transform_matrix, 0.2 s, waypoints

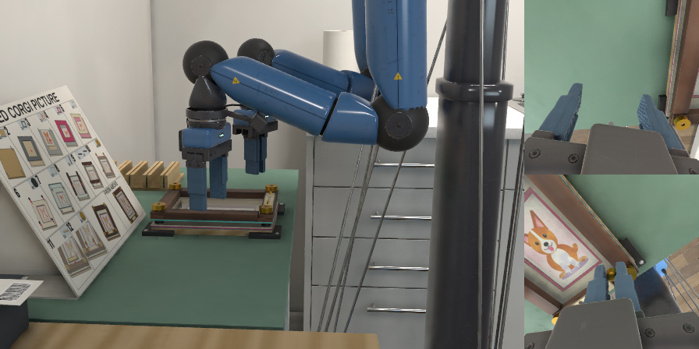R 291 -73 95, 0 -1 -100, -49 -87 1, 13. L 349 196 102, 0 -1 -100, -28 -96 1, 70. Base. Camera 177 1348 418, 7 -97 -23, -100 -7 0
right matrix: 0.872 -0.490 0.005 0.291 -0.490 -0.872 -0.009 -0.073 0.009 0.006 -1.000 0.095; gripper: 0.013
left matrix: 0.959 -0.284 -0.002 0.349 -0.284 -0.959 -0.005 0.196 0.000 0.006 -1.000 0.102; gripper: 0.070
base: 0.000 0.000 0.000

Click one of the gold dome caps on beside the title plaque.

right matrix: 0.876 -0.482 -0.004 0.265 -0.482 -0.876 -0.001 -0.043 -0.003 0.003 -1.000 0.096; gripper: 0.007
left matrix: 0.991 -0.131 -0.002 0.360 -0.131 -0.991 0.003 0.220 -0.002 -0.003 -1.000 0.104
